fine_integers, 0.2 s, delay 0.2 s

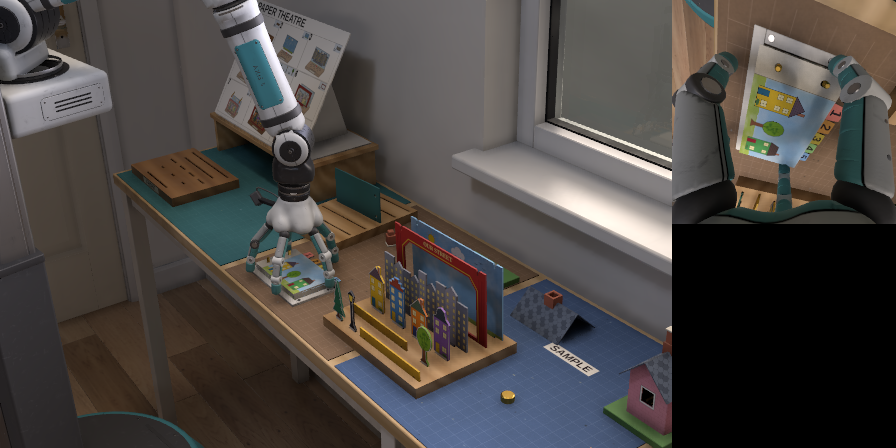R 347 -391 26, -6 1 -100, 71 -70 -5, 156, tips 0 -86 147, 80 -25 148, 51 70 147, -49 69 147, -83 -27 147. Base. Camera -622 -1700 929, 57 69 -45, 75 -65 -5
34699,-39068,2569,-28646,-11962,811,15610,0,-8649,14657,8022,-2513,14755,5110,7031,14660,-4949,6879,14734,-8262,-2671,14663,0,0,0

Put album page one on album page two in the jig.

34565,-39009,2584,-28628,-11966,832,14960,0,-9322,14448,6727,-1514,15257,5523,7567,14458,-3515,5899,15225,-8893,-2880,14461,0,-3,0
